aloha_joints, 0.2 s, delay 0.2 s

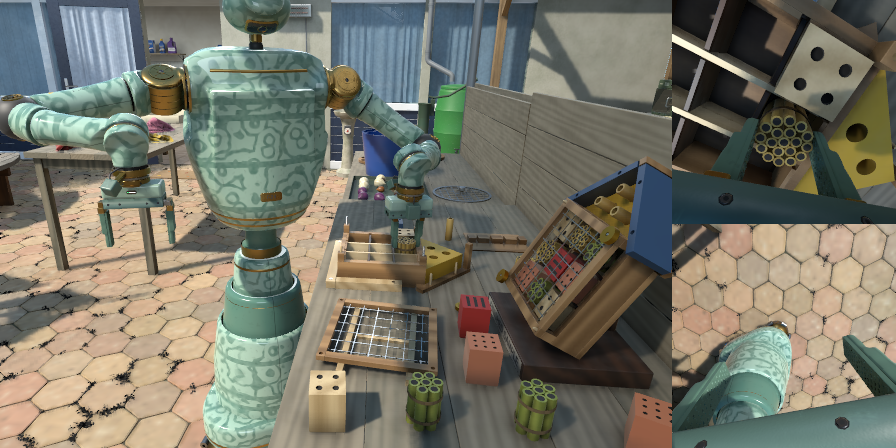R joints 62 75 -68 128 111 -105 97, 346 -330 164, 0 0 -100, -20 -98 0, 110. L joints 31 53 -40 115 98 -120 73, 378 292 76, -2 0 -100, 23 97 -1, 50. Torso joints 383. Base. Camera 1301 -296 514, -87 37 -34, 39 92 1
[0.534, 0.917, -0.707, 2.016, 1.709, -2.093, 1.266, 0.46, 1.084, 1.315, -1.195, 2.235, 1.929, -1.838, 1.686, 1.00, 0.383, 0.000, 0.000, 0.000]

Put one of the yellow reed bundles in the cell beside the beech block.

[0.535, 0.916, -0.707, 2.014, 1.708, -2.093, 1.265, 0.59, 1.084, 1.315, -1.195, 2.235, 1.929, -1.838, 1.686, 1.00, 0.383, 0.000, 0.000, 0.000]
